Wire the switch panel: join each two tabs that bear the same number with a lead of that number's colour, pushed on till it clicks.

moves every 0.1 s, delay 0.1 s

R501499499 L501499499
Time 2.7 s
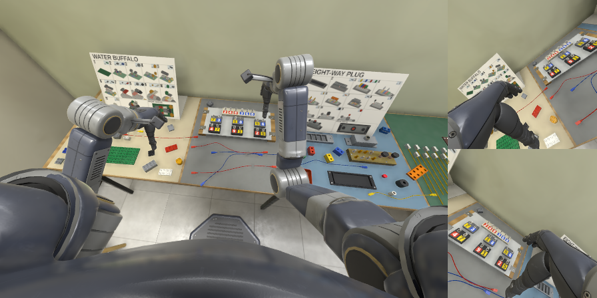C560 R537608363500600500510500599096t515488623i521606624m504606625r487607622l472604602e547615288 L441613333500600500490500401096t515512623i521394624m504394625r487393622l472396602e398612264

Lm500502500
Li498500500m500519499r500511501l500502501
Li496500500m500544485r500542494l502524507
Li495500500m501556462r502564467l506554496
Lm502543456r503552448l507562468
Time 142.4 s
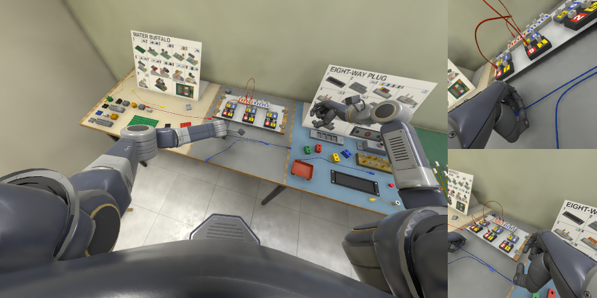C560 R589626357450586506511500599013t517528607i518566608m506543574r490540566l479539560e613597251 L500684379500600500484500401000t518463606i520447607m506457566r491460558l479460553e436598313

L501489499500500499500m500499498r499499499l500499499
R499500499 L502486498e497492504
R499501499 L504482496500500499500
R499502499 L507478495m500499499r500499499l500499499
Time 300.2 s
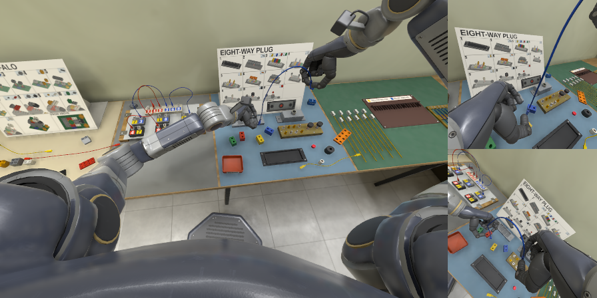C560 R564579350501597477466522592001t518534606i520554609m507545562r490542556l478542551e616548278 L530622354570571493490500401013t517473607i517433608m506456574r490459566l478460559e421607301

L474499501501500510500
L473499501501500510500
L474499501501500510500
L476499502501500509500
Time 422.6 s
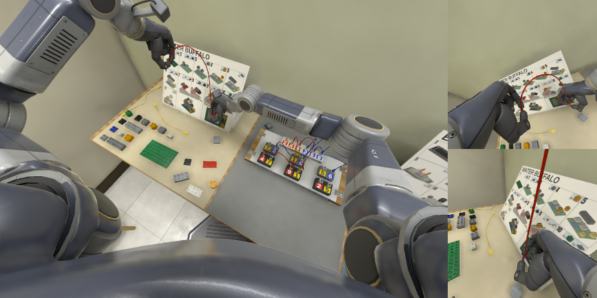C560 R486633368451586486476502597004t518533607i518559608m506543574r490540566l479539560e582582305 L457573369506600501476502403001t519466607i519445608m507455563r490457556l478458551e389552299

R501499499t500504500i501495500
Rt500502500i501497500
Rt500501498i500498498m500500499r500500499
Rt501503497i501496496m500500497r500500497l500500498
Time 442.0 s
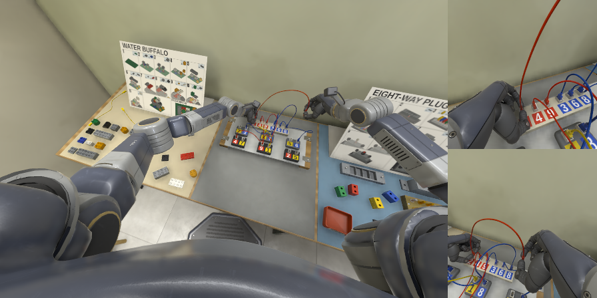C560 R581620363459589521535494594001t518534606i519555608m506545563r490543556l478542551e622577254 L540656384549586486470502405000t518465605i519444607m507455563r490457556l478458551e448595317

hold
L498508496t501486494i503515492
L499502497t501490496i502511495
L498501496t500497498i501504498
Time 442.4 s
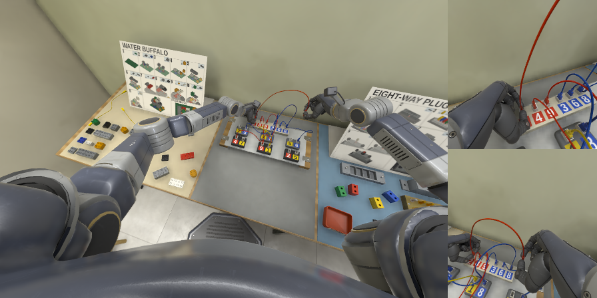C560 R581621363459589521535494594001t518534606i519555608m506545563r490543556l478542551e622577253 L539656384548587485470501405000t519465605i520444608m507455563r490457556l478458551e447594317

L498500495t500500499i499500500
L498497495t499503501i496498500
L498494496501500500500t500504501i499497499
L497489498501500499500t500505501i500497499
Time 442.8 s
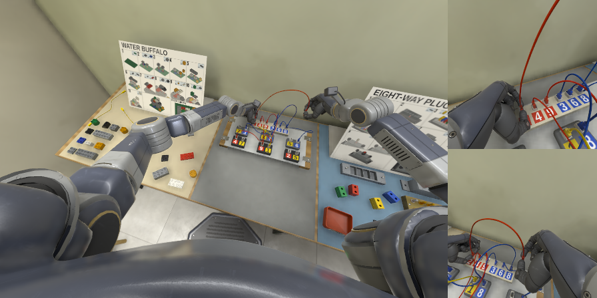C560 R581620362459589521535494594001t518534606i519555608m506545563r490543556l478542551e622577253 L539655382548587485470500405003t518466605i519441609m507455563r490457556l478458551e446594317

L496484499501500498500t499509500i499490498m500501504r500501502l500501502
L495479500502500497500t498511500i497486499m500501506r500500504l501503503
L495476501502500497500t499502500i498495500m500500506r500501504l501502505e489493503
L496472501502500498500t499506501i499493501m499500506r500502506l500501503e489490505
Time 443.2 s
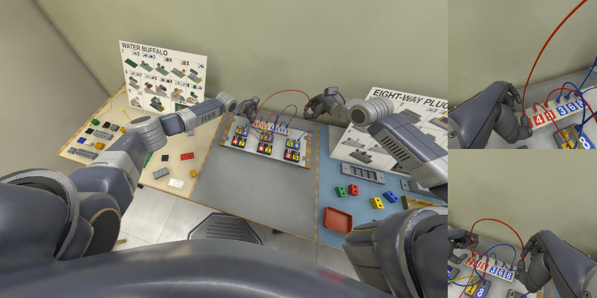C560 R581620362459589521535494594001t518534606i519555608m506545563r490543556l478542551e622577253 L538647383551585487470504405019t517477606i517429607m507456568r490458559l479461554e441592318

L496470500t498510505i498490505m499500505r500502505l500500502e490490504
L495467500501500499500t498512505m500501504r500501504l500500502e490489504
L494464500e490486505
L494463499m500500501r500500502l501500502e492485506
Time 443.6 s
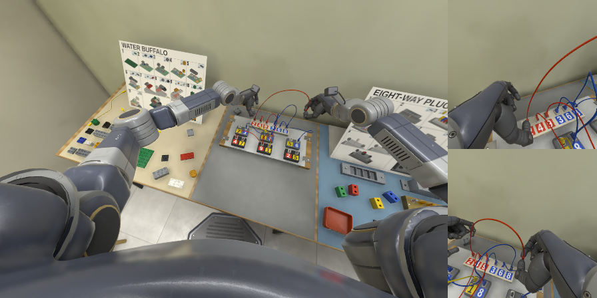C560 R581620362459589521535494594001t518534606i519555608m506545563r490543556l478542551e622577253 L536634384552585489470506405032t515486610i515420612m506457573r490459564l478461557e437589319

R498499497 L495463499t501496496i501503496l501500503e493485505
R496499491 L496468496t501495496i501504496e493486504
R494499483 L496474492i501504496
R491499473 L497482486t499500500i500500499
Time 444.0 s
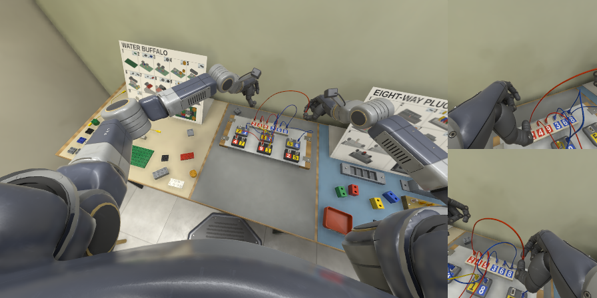C560 R579620359459589521535494594001t518534606i519555608m506545563r490543556l478542551e623578250 L534619382552585489470506405028t516483607i516423608m506457574r490460566l479461560e432581321

R488500465e501504474 L499489481t500496499i500504499m500500499r500500499l500500499
R487503461e499505470 L499495480t500499499i500501500m500500501r500501500l500500499
R488507462e496509470 L500498480t501496499i501504499m500500499r500500499
R490514471499501501500e494514475 L500499484t501496500i501505500m500500501r500500501l500500501
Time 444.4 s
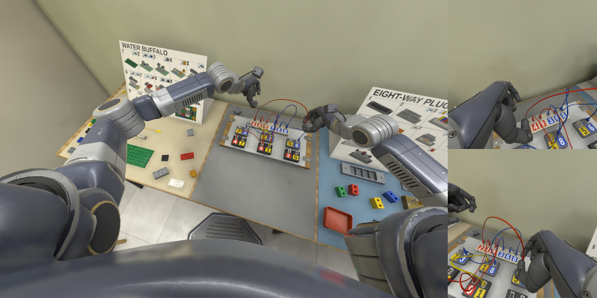C560 R575621345459589522535493593001t518534606i519555608m506545563r490543556l478542551e622580240 L534616376552585489470506405025t516481606i516425607m506457574r490460566l479461559e429581321

R493522481499502501500e492517482 L500500487t501497500
R496529490500502501500e490520488 L499500491t500498500i500503501
R498533496500502501500e489523492 L499500493t500499500
R499535498500503501500e488523494 L499500494t500502500i500501500r500500499l500500499
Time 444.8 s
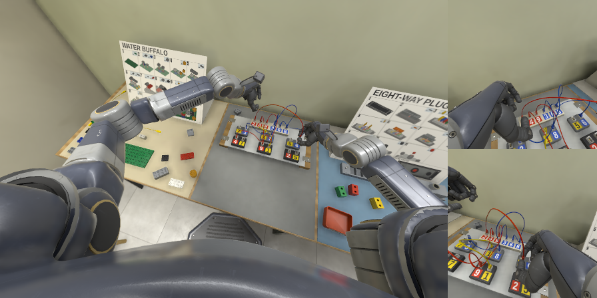C560 R573632338458588523538494593001t518534606i519555608m506545563r490543556l478542551e619587231 L535616371552585489470506405019t517477606i517430608m506457574r490460567l478461560e427582320

R499534498500503501500e487522495 L499500495t500498499i500504498m500500498r500500498l501500498
R500531498500502501500 L499499495t500499500i500499500m501500500r500500499l501500500
R500526499500502501500 L500499495i500499500m500500501
R499518499 Lm500500501r500500501l500500501
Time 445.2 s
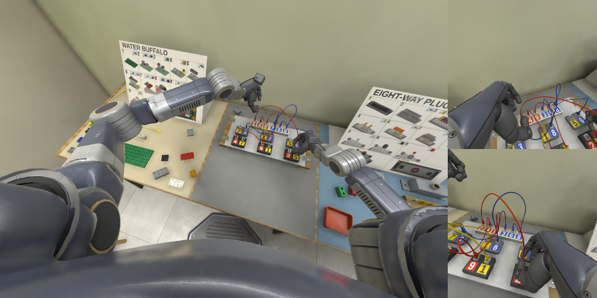C560 R573646338457587524541495591001t518534606i519555608m506545563r490543556l478542551e613596228 L535616369552585489470506405017t517476606i517431607m506457574r490460565l479461559e427583320

R499511499501501501500 L499500497
R500505499
R499501499
hold
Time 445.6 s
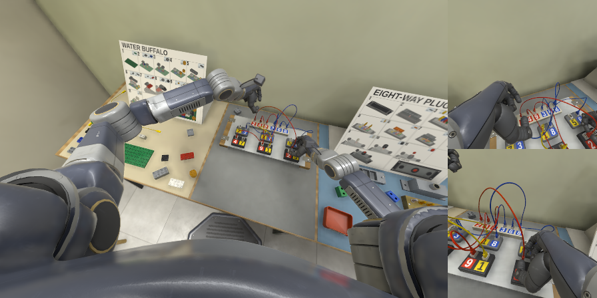C560 R573651338456586525542495590001t518534606i519555608m506545563r490543556l478542551e610600227 L535616368552585489470506405018t517476606i517430607m506457574r490460566l479461560e427583320

hold
hold
hold
L500499499
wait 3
R500501500501493498500
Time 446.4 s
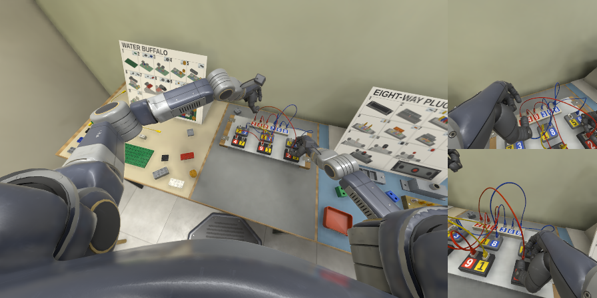C560 R573651338456586525542495590001t518534606i519555608m506545563r490543556l478542551e610600227 L535616368552585489470506405018t517476606i517430607m506457574r490460566l479461560e427583320

R500503501503487497500
R501503501502491498500
R500503500501497500500
R499502499t499508496
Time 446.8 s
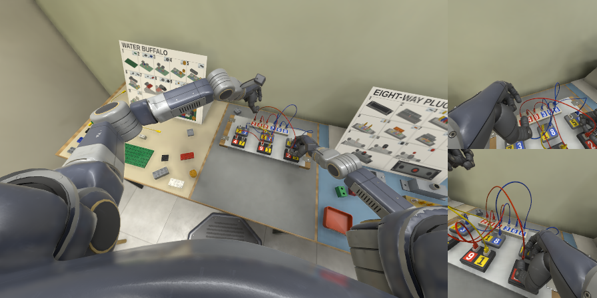C560 R573652338455587522531492595001t518534606i519555608m506545563r490543556l478542551e616592231 L535616368552585489470506405018t517476606i517430607m506457574r490460566l479461560e427583320

R500503498
R500503499
hold
hold
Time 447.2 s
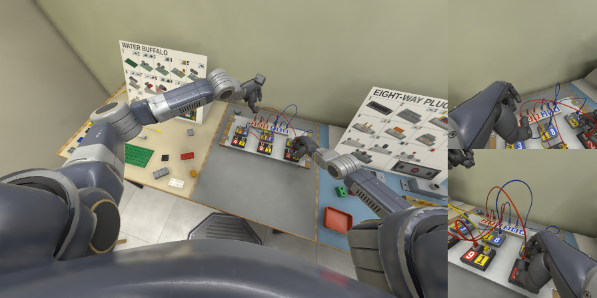C560 R573653338455587522531492595001t518534606i519555608m506545563r490543556l478542551e616592231 L535616368552585489470506405018t517476606i517430607m506457574r490460566l479461560e427583320

R499504499t500510495i502490494
R499507498t501515492i503485491m500500501r500500501
R499510497t501517491i503484489
R499513497
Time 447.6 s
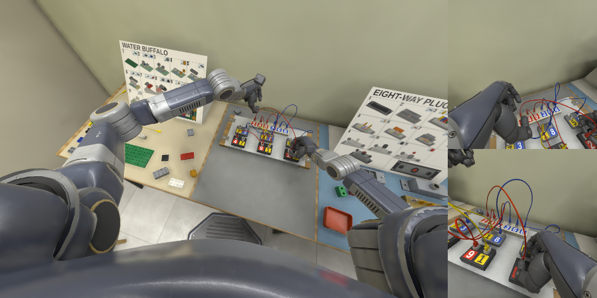C560 R573654338455586523531491595001t518534606i519555608m506545563r490543556l478542551e616593231 L535616368552585489470506405018t517476606i517430607m506457574r490460566l479461560e427583320

R499515496r500501500
R499515496t502517491m500500499
R499515496
hold
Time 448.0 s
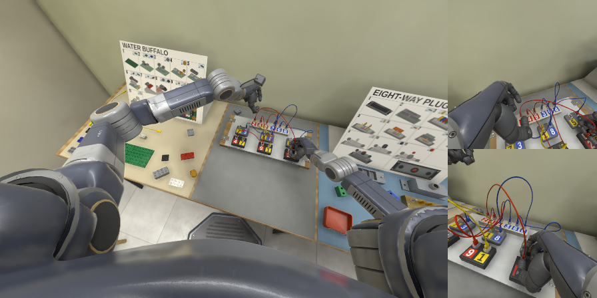C560 R573656338455586524531490595000t519536604i520556608m506545563r490543556l478542551e615594231 L535616369552585489470506405018t517476606i517430607m506457574r490460566l479461560e427583320

hold
hold
R499507498
R499502499t500511496i501486493
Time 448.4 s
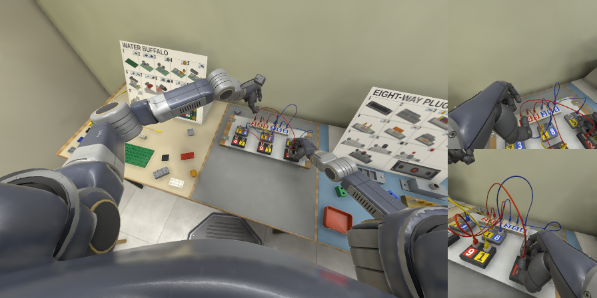C560 R573656338455586523531490595000t519536604i520557608m506545562r490543556l478542551e615594231 L535616369552585489470506405018t517476606i517430607m506457574r490460566l479461560e427583320

R499502498t500504499i500495498
R498502496t500499499i500501499
R498500496t500497501i500502500
R499496497499500500500t500497500i500502500
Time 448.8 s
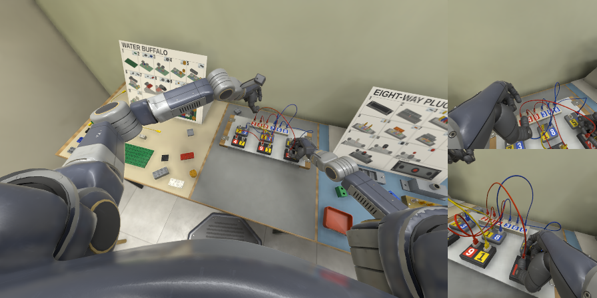C560 R573656337455587522531492595002t519535604i520558608m506545562r490543556l478542551e615594230 L535616368552585489470506405018t517476606i517430607m506457574r490460566l479461560e427583319

R500490497t500498500
R501485498499501501500t500501499
R502481498i500500499m500500501e507486503
R501478499499501501500t500501500i500501499m500499503r500499502l500499501
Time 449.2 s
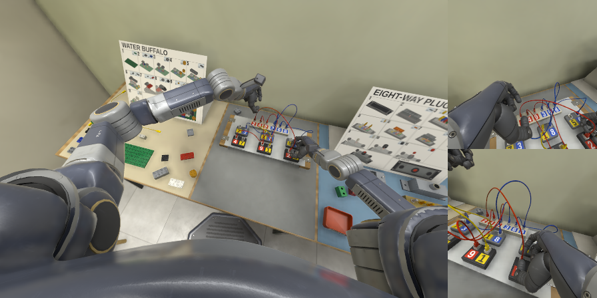C560 R573650337455587521532493595003t519534604i520559608m506545563r490543556l478542551e617590230 L535616368552585489470506405018t517476606i517430607m506457574r490460566l479461560e427583320

R502476499498501501500t499499502i499502500m500499506r500498506l501497503
R502474498t499495502i498505500m500500506r500499504l500499504
R502472497499500500500t498486502i497513500m500500506r500497504l501498506
R502469497t497484502i497516500m500500505r500499504
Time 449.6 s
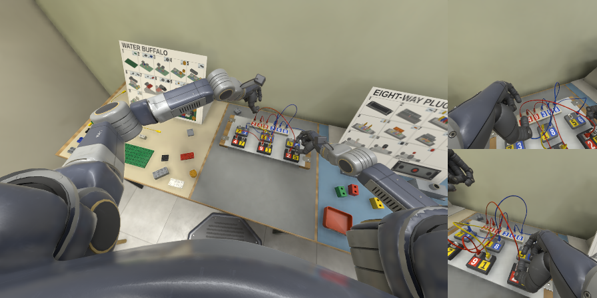C560 R575641336454587520533496594007t518532606i518563608m506544569r490542561l478540554e620584230 L535616368552585489470506405018t517476606i517430607m506457574r490460566l479461560e427583319

R502466496m500499505r500498503l501499504
R502464496t499493501r500500502e509469499
R502463496t500497500r500500502e507469500
R501464495t500498500l500500501e505471497
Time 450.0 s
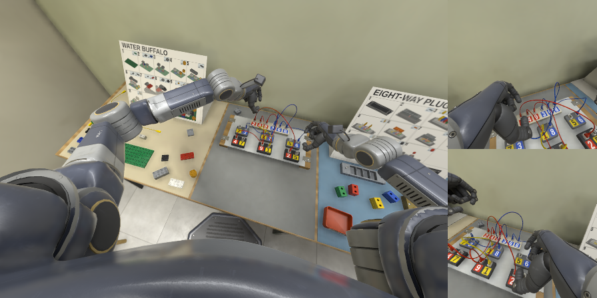C560 R576624335454587520533496594029t516517607i516577608m506544574r490540565l479539559e624570229 L535616368552585489470506405018t517476606i517430607m506457574r490460566l479461560e427583320

R501467496
R502472497
R501480497
R500487498
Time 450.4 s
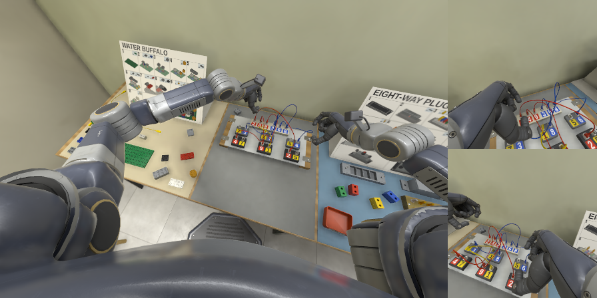C560 R577613334454587520533496594030t516516607i516577608m506544574r490540566l478539559e625562227 L535616368552585489470506405018t517476606i517430607m506457574r490460566l479461560e427583320

R499493498
hold
hold
hold
R496500500t501507499i501492500 L493499499t500499500
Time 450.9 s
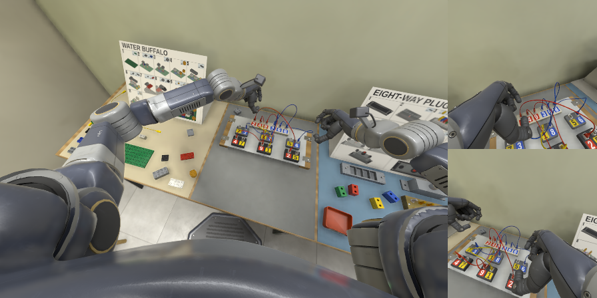C560 R577610333454587520533496594030t516516607i516577608m506544574r490540566l478539559e624560226 L535616368552585489470506405018t517476606i517430607m506457574r490460566l479461560e427583320

R492500500499500498500t502511499i502488500 L486498499t500496499i500503499m500500499r500500499l500500499
R486499500498500496500i502488500 L475498500499499500500t500499500i500501500m500500499r499500500l501500500e481499494
R481499501498500495500t501509500i500495500 L465498501499498500500t500497499i500503499m500500499r500500499l500500499e474499490
R475499502498499494500i500497500 L456497501500497500500t501499501i500502501m500500501r500500501l500500501e468500485
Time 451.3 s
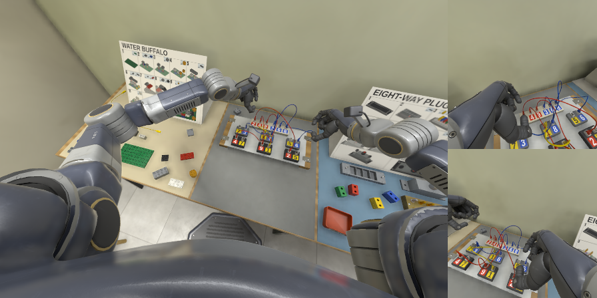C560 R573610333457589518533497594014t517526606i518566608m506543574r490540566l478539559e625560232 L527615369552585489471505404015t517474606i517432607m506457574r490460566l479461559e418583317

R473498502498499493500i500498500 L451497501499497501500t500499500i500502500m500500501r501500500l500499500
R472498501497500493500t499496499i501494498m500500499e501497538 L448497501499497501500t501499501i500501501r500500501l500500501
R472499501497500493500t500497500i500499500m499500500e498494543 L449496501499498501500t500498499i500502499m500500499r500500499l500500499
R472499502497500493500t500501499i500497499m500500499e496493545 L449497501499498501500t500501500i500500501m500499500r499500500l500501500
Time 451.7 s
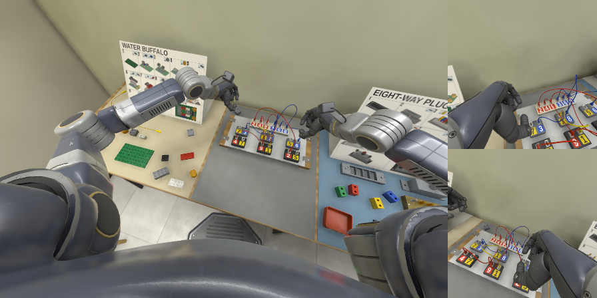C560 R562610334466593514532498595010t517528606i518562607m506543574r490540566l478539559e626559247 L506614370552585491476504403012t517473606i517433607m506457574r490460566l479461560e404583308

R473499502497500493500t501508498i501495498m500500498r500500498l501501498 L449496501499497501500t500501500m500500501
R472499501498499493500t500501500i500501500m500500501r500500501l501500500 L449497501499497500500t500501500m500500501l501500500e474498474
R472499501498499493500t500500501r500500501 L449497501499497500500e476497474
R473499501497500493500t500498501i499504502m500500502l500500501 L449496501499497501500i500500499e480498475
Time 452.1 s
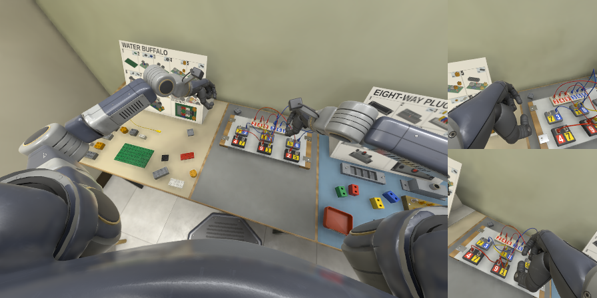C560 R552610335475596510531498595004t518532605i519559606m506543573r490540565l479539558e624557262 L487613370551585491479503402013t517473606i517433608m506457575r490460566l478461560e394583299

R473500502497500493500 L450496501499497501500e483499476
R473500502497499493500 L450497502499497501500e485499477
R473500502497499492500 L449497502500497501500e487499478
R473500501497500493500 L449497501500497501500e489499480
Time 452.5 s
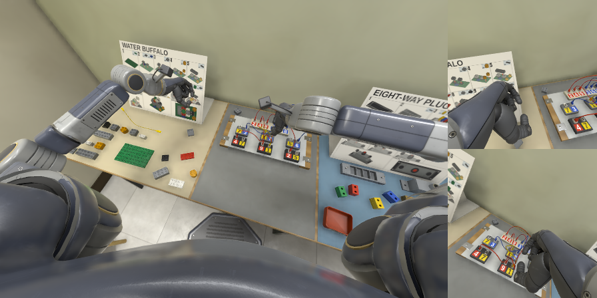C560 R541610336485599506530499595008t517530606i518563608m506543574r490540566l479539559e615553282 L464612372551586493484501401013t517473606i517433607m506457575r490460566l479461559e386583288

R473499501497500493500 L451497501499497501500e491499482
R476499501498499494500 L456497501499498501500e494499487
R480499501498499495500 L463497500499498501500e496499491
R487500500498500496500 L474497500e497499494
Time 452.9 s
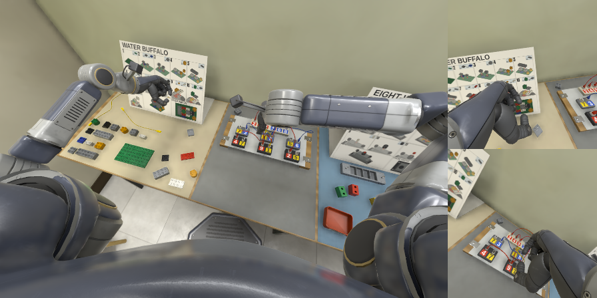C560 R529610337497600501529500596008t517530606i518563608m506543574r490540566l479539560e599550300 L441611373550586494488500401013t517473606i517433607m506457575r490460566l479461559e382582278

R492499500 L484498500500499500500e498498497
R497500499500500499500 L494499499e499499499
Le500499501
L501499499
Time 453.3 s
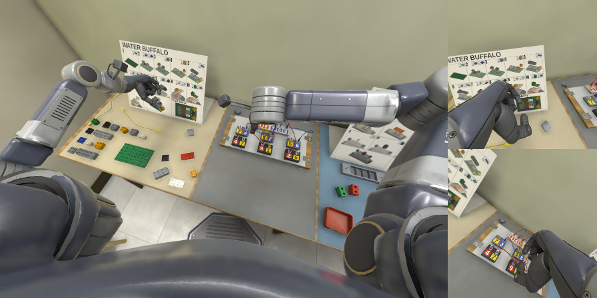C560 R525610338500600500529500596008t518530606i518563608m506543574r490540566l479539560e595549302 L435610373550586495490500401013t517473606i517433607m506457575r490460566l479461559e381582277

hold
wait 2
R502500499 L502499499
hold
R502500499
